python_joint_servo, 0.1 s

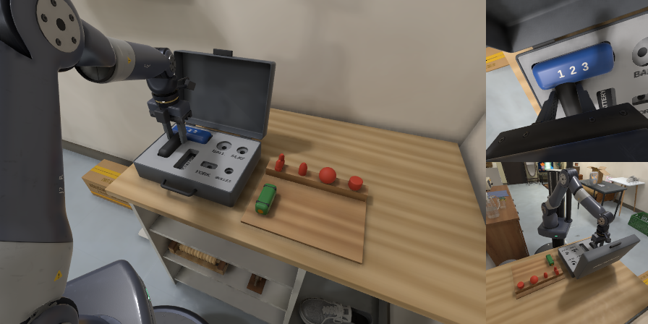R joints -56 47 65 0 68 16, 366 453 75, 0 1 -100, 64 -77 0, 38. Torso joints 387. Camera 279 -179 517, 32 66 -67, 89 -46 -3
arm.servo_j([-0.975, 0.816, 1.141, 0.004, 1.179, 0.281])
arm.gripper.move(0.038)
torso.move(0.387)

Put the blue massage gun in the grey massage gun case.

arm.servo_j([-0.975, 0.818, 1.142, 0.004, 1.178, 0.281])
arm.gripper.move(0.052)
